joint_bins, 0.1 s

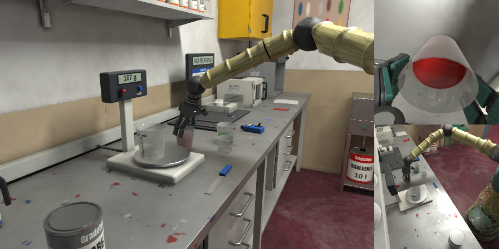R joints 125 59 23 73 116 46 -170, 820 -751 76, 29 -6 -95, 20 98 0, 89. Torso joints 722. Camera 431 423 440, 29 -92 -26, -95 -30 -1

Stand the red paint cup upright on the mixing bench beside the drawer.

128 128 128 128 128 128 127 191 128
